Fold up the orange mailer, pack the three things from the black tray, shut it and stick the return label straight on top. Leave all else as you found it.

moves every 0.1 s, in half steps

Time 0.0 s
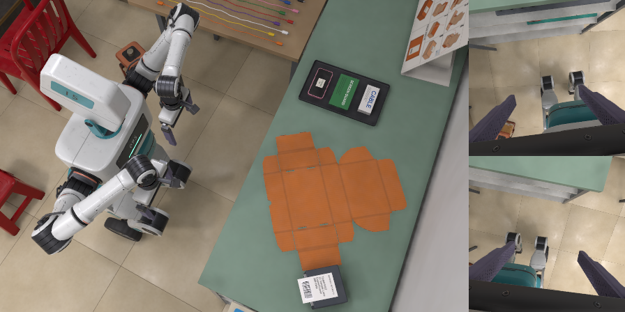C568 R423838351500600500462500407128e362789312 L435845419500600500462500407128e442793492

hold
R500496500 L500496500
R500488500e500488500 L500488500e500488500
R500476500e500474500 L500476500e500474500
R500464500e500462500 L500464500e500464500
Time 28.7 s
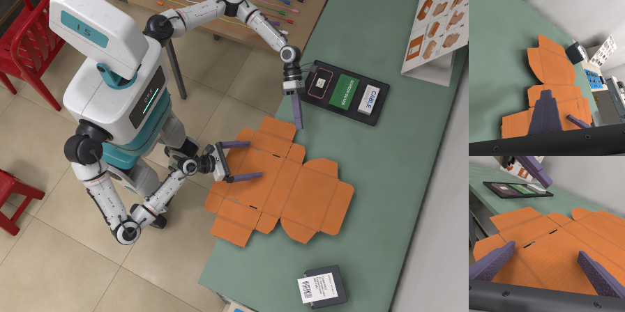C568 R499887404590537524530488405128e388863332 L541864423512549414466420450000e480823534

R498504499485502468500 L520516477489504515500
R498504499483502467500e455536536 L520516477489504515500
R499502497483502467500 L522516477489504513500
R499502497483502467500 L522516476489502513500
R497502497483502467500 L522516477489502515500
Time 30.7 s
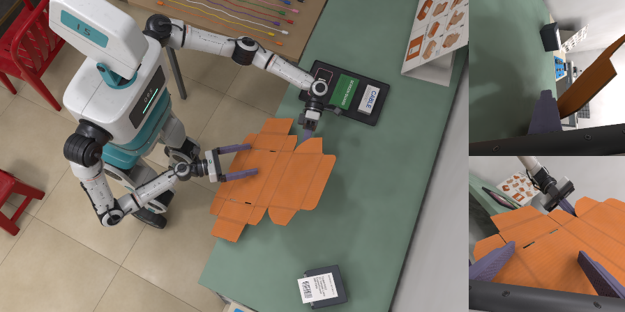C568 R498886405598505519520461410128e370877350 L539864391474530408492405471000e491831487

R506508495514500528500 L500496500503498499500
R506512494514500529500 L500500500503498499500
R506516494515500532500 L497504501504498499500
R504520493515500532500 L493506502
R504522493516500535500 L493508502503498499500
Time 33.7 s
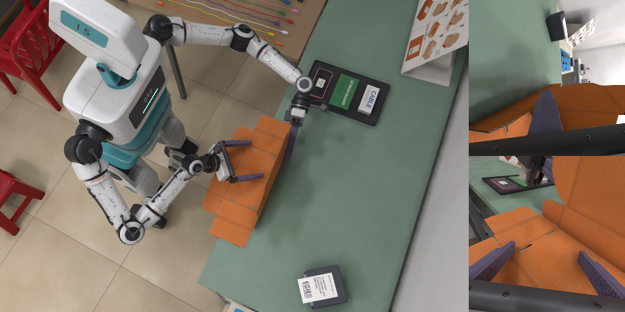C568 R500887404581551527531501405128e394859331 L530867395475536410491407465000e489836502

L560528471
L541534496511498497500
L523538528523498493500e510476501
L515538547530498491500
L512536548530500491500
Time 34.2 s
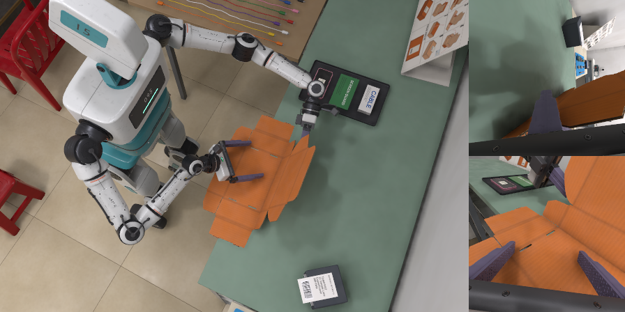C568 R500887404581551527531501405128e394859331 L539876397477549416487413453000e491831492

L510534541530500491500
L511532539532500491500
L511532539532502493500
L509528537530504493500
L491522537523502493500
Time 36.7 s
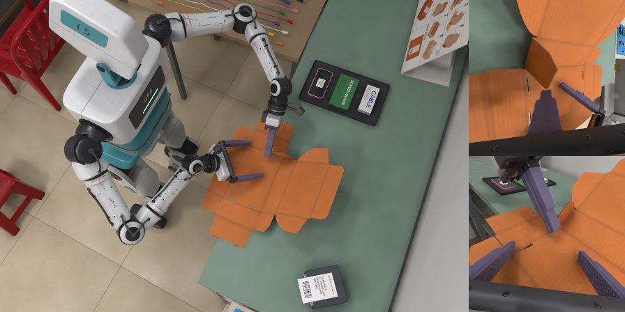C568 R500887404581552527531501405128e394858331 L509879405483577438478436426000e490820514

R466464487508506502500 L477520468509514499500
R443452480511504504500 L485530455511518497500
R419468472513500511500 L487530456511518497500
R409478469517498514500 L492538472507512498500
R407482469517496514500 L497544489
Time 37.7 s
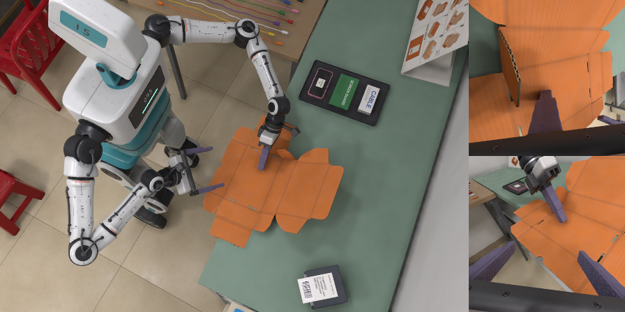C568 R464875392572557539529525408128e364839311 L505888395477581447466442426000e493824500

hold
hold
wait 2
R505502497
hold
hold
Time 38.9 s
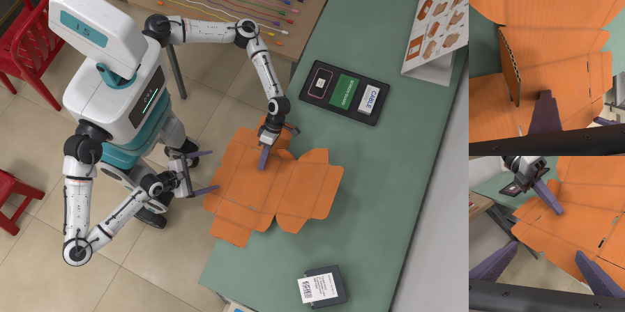C568 R461877390570558542516544412107e361838310 L505888395477581447466442426000e493824500

R483514488529518520460
R482512490530516518460
R482514490528516519460
R484516491526516519460
R489534494517510512460
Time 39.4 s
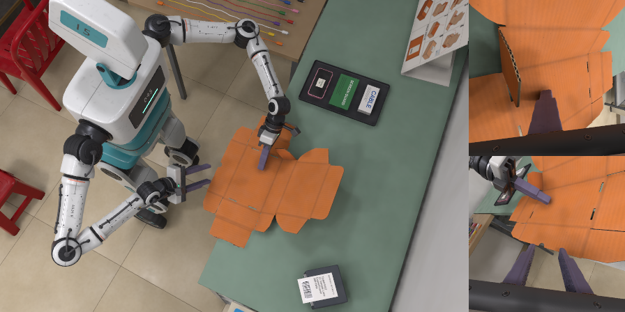C568 R456881388567559546494566425038e354834310 L505888395477581447466442426000e493824500

R497554497505502504460
R503564499500500500471
R506564502
R518558510
R534548517
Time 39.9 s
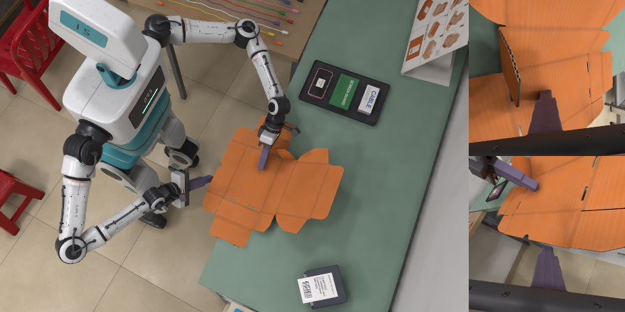C568 R458897389567558547494567426000e354841313 L505888395477581447466442426000e493824500

R546540521
R545530523
R529494522499504504500
R512456523496510507500e523520514
R509440524495514509500
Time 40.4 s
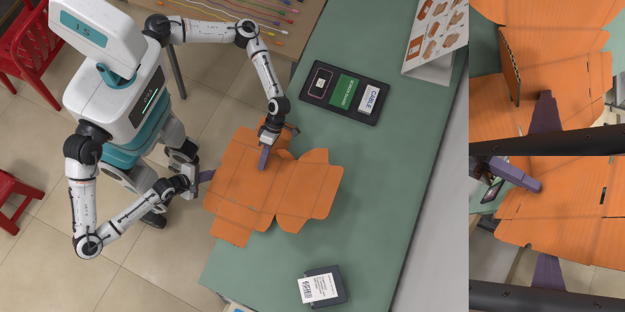C568 R465896396566562542488565425000e363851318 L505888395477581447466442426000e493824500

R519440525493516510500
R531442527494520511500
R541442521494522513500
R549448509493522515500
R554454496493522515500
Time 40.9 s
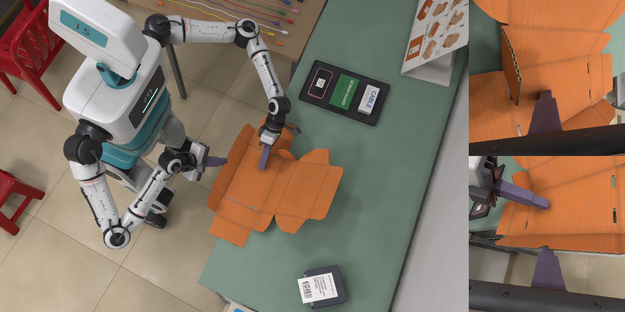C568 R474882400564572526466557425000e383860328 L506888395477582447466442426000e493824500

R560466483495514509500
R568478477
R569500474
R564518470
R540518479
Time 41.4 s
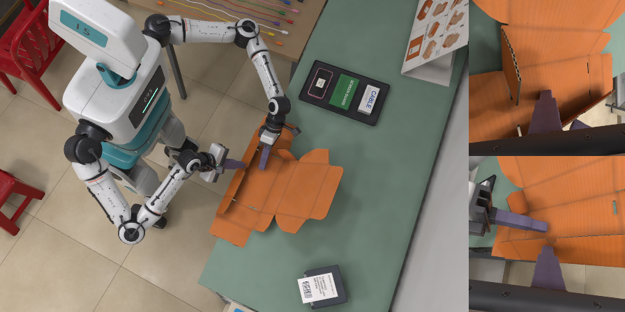C568 R489881395563575523461555426000e396858332 L506888395478581446466442426000e493824500

R514504490
R479488506e494498494
R450482518e486500491
R433500525501498498500
R431518520503496499500
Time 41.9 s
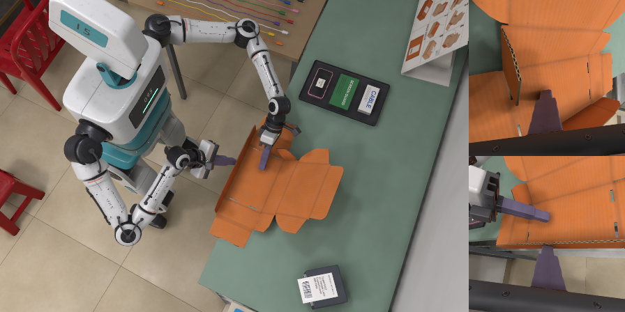C568 R478879399564573523463556426000e393859330 L506888395478581446466442426000e493824500

R433522479509496505500
R439518435515496513500
R442514411518494516500
R443514409518494516500e393414428
R450514407517494518500
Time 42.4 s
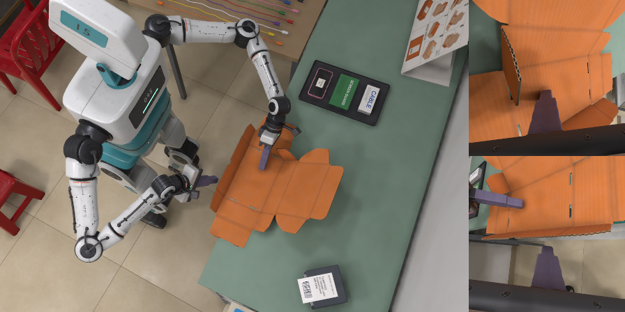C568 R461883380554576536459561432000e367847315 L506888395478581446466442426000e493824500

R457512403521494519500
R466512401523494522500
R477510405521492521500
R513506433515494513500
R547502464
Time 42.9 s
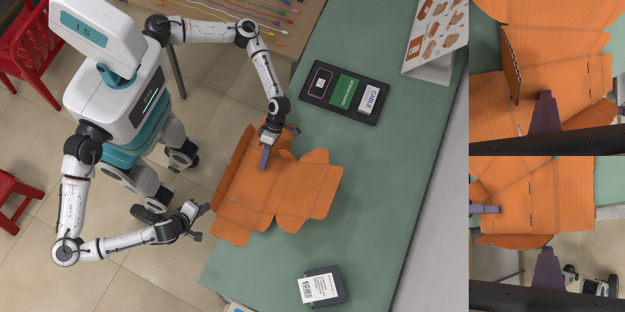C568 R458886358540576551453565440000e356833309 L506888395478581446466442426000e493824500

R564494482
R567486486
R568488498
R567492515
R559498533
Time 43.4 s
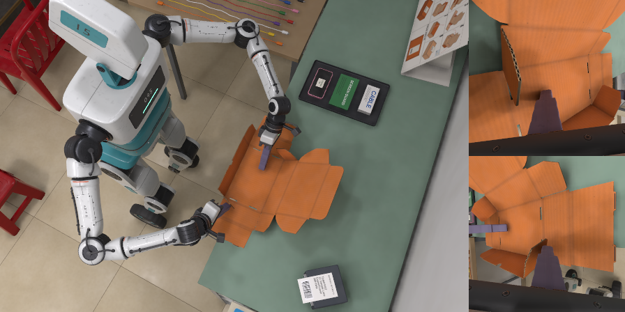C568 R475883358539576551453565440000e374841312 L506888395478581446466442426000e493824500

R548502547
R529504560
R513506565
R492512565
R478516558
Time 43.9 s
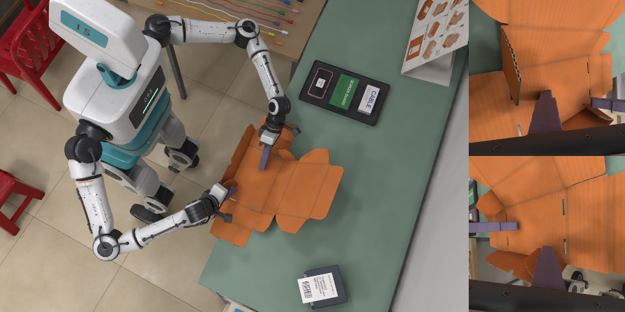C568 R479885374540577551453564440000e382845316 L506888395478581446466442426000e493824500

R482512536
R496504507
R510498474
R522490442
R513488425
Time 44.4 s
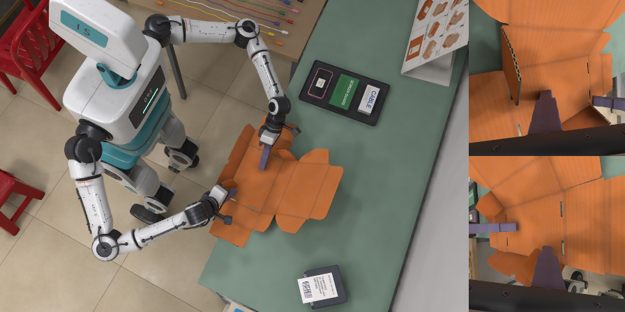C568 R480883369540576551453565440000e382845316 L506888395478581446466442426000e493824500

R492492424
R469498433
R456502446
R469502471
R490502491
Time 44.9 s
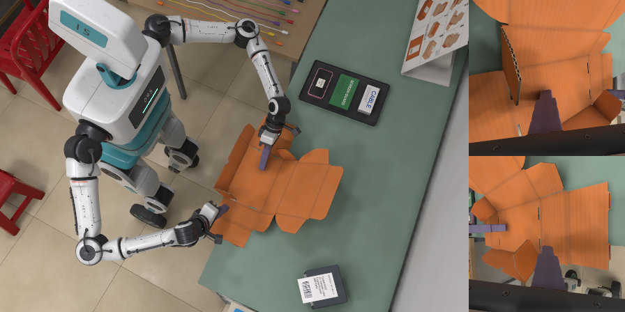C568 R472883356540576551453565440000e372841312 L506888395478581446466442426000e493824500

hold
hold
hold
R524502457500506500500
R547502416500512500500
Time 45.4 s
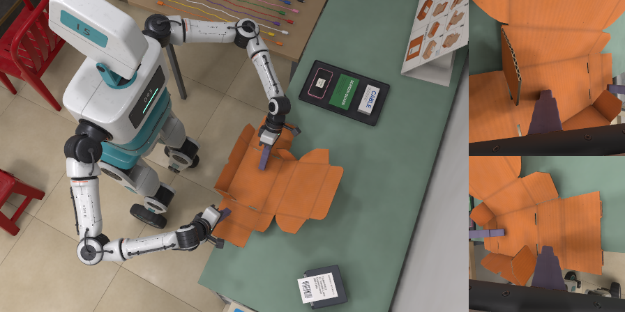C568 R476883349542576549451565442000e373841312 L506888395478581446466442426000e493824500

R560502403500514500500e537492501
R565504407500514500500
R579504422500514500500
R593506439500512500500
R602508448498510499500
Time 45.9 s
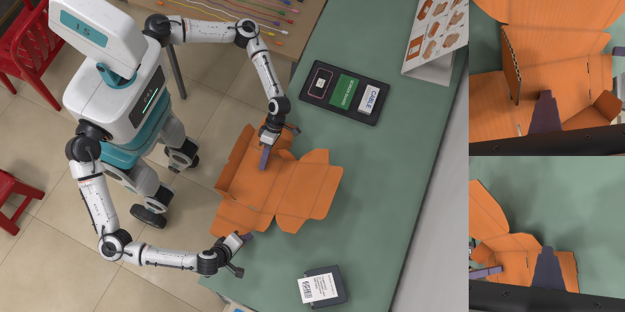C568 R494883330547576546445565448000e389839315 L506888395478581446466442426000e493824500

R599508458498508499500
R568508490498496499500
R535508523496484499500
R521508540496478499500
R514508542497476501500
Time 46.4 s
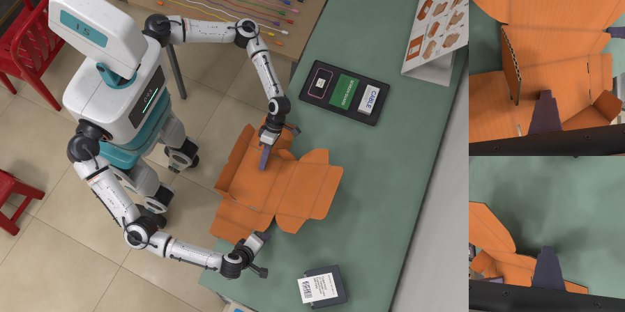C568 R509885331542576550452565442000e410835323 L506888395478581446466442426000e493824500

R489504543499480502500
R463496539500486500500
R447486542500490500500
R452470539e443510467
R460466546
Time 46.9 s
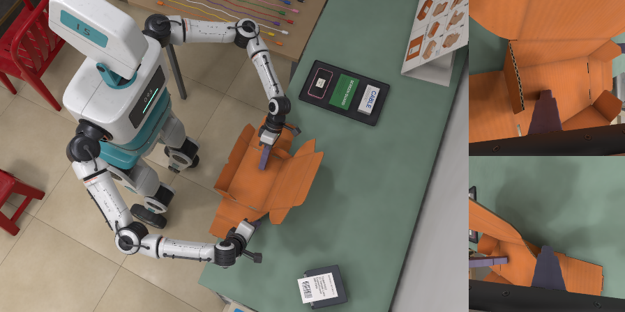C568 R501881341537576553457565437000e402838320 L506888395477581447466442426000e493824500

R469476557501500503500
R483490568
R499506571
R517520566
R530528558
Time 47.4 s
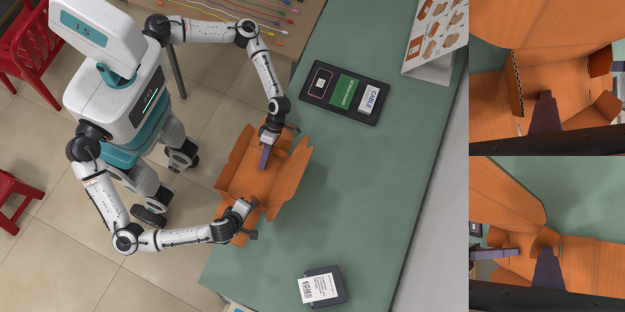C568 R499880359537577553457564437000e399841320 L506888395478581447466442426000e493824500

R546534542
R553534525
R536522511
R510508501
R482490490
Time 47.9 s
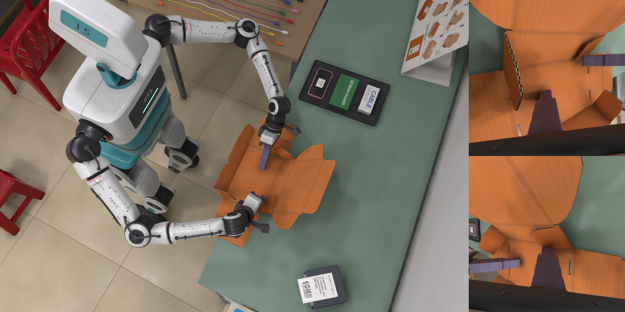C568 R506885365536576553457565437000e407843326 L506888395477581446466442426000e493824500

R461478485
R452472485
R452470491
R458470512
R465478531e478494485
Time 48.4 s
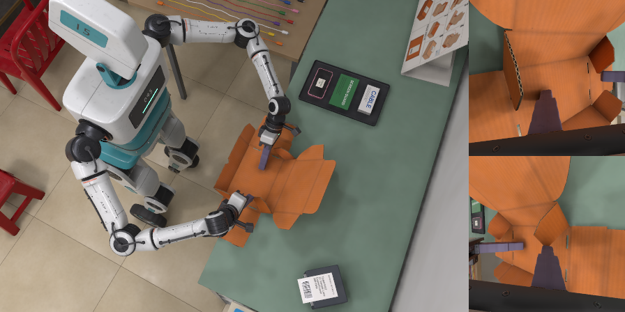C568 R494877364537576553457564437000e397842319 L506888395477581447466442426000e493824500

R485506539497490503500
R508532540494484506500 L493520502
R521546540491482508500 L493508502e503490497
R520546538492482506500 L494492506503500503500e503484505
R510548522495488503500 L491480529499492502500
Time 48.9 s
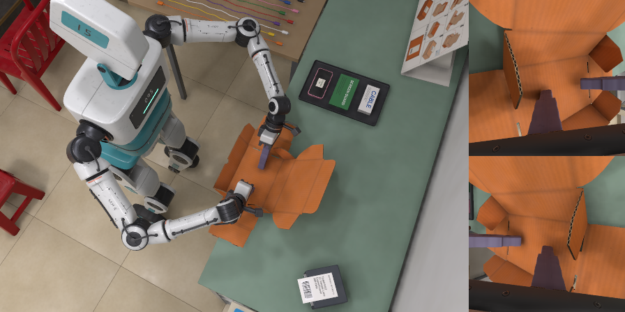C568 R496886375526581552463558428000e405843324 L505887396477582447467442425000e493822500

R502546507 L494470553495486503500
R500528500 L502476568493484502500
L511490571494486500500
L520500571494488498500
L522502570494490498500
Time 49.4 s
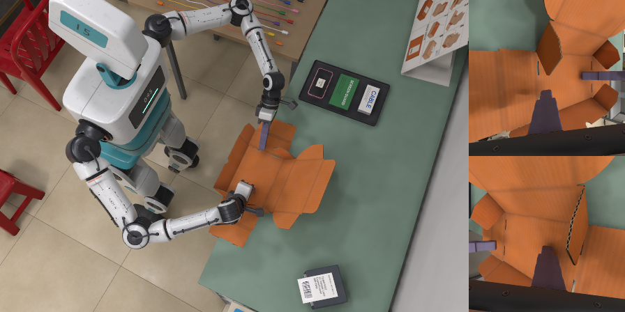C568 R496888375526581553465559427000e405844325 L506883413485579440476439425000e488820521

L524504577495498496500
L524502583495504494500
L517502585496506492500
L501504582497508491500e457482562
L470504568497510489500e454478561
